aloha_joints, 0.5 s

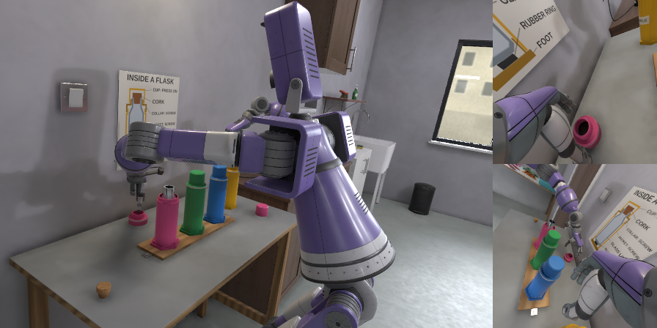R joints 94 73 -50 114 103 -74 -18, 446 -240 296, 0 0 -100, 54 84 0, 47, tips 15 16 124, 24 78 125, 6 78 125, -10 41 66. L joints 114 30 -114 73 98 -29 -2, 627 88 88, -1 0 -100, -73 68 1, 85, tips 15 3 124, 24 -97 126, 6 -96 125, -10 -40 66. Torso joints 434. Base. Camera -244 869 571, 47 -85 -24, -85 -51 13
[1.993, 0.524, -1.990, 1.278, 1.703, -0.514, -0.032, 0.88, 0.015, 0.003, 0.124, 0.024, -0.097, 0.126, 0.006, -0.096, 0.125, -0.010, -0.040, 0.066, 1.635, 1.278, -0.872, 1.995, 1.803, -1.299, -0.312, 0.49, 0.015, 0.016, 0.124, 0.024, 0.078, 0.125, 0.006, 0.078, 0.125, -0.010, 0.041, 0.066, 0.434, 0.000, 0.000, 0.000]

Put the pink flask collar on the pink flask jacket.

[1.904, 0.455, -1.906, 1.117, 1.797, -0.542, -0.225, 0.88, 0.015, 0.003, 0.124, 0.024, -0.097, 0.126, 0.006, -0.097, 0.125, -0.010, -0.040, 0.066, 1.634, 1.278, -0.872, 1.994, 1.805, -1.298, -0.313, 0.49, 0.016, 0.015, 0.124, 0.024, 0.078, 0.125, 0.007, 0.077, 0.125, -0.010, 0.041, 0.066, 0.434, 0.000, 0.000, 0.000]
